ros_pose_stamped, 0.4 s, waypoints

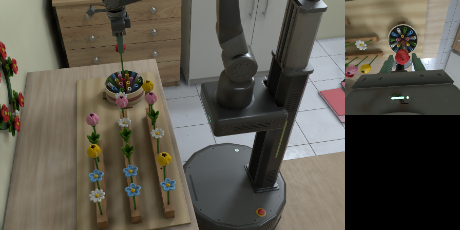R 490 -110 245, -2 1 -100, 0 -100 -1, 51. Base. Camera 505 1095 1030, -12 -71 -69, -98 17 0
pose: {position: {x: 0.4903, y: -0.1096, z: 0.2455}, orientation: {x: -1.000, y: -0.001, z: 0.008, w: 0.007}}
gripper: {position: 0.0505}
base: {forward: 0.0000, left: 0.0000, turn_left: 0.000}

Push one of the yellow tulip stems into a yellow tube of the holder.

pose: {position: {x: 0.4859, y: -0.0980, z: 0.2839}, orientation: {x: -1.000, y: -0.001, z: 0.009, w: 0.007}}
